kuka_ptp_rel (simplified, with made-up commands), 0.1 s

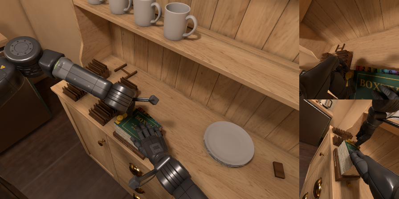R joints 99 69 -116 130 -124 23 -153, 391 -148 65, 18 21 -96, 60 75 27, 30, tips 56 104 74, 27 143 97, 4 154 102, -18 145 97, -40 123 85. L joints 103 8 -103 93 67 -93 115, 495 -6 112, 0 1 -100, -87 -49 -1, 11, tips 18 -29 106, 18 -64 108, 7 -45 62, -10 -42 56, -22 -42 51. Torso joints 306. Base. Camera 120 -296 726, 57 31 -76, 51 -86 3

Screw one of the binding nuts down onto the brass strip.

R: PTP_REL {A1 0.21, A2 0.09, A3 -0.03, A4 0.07, A5 0.27, A6 0.04, A7 -0.18}
R: GRIP(14.9)
R: SET_index({index_x -0.1, index_y -0.2, index_z 1.2})
L: PTP_REL {A1 0.46, A2 3.41, A3 -0.32, A4 2.41, A5 -0.79, A6 7.39, A7 -9.45}
L: GRIP(0.0)
SET_torso({t1 -0.9})
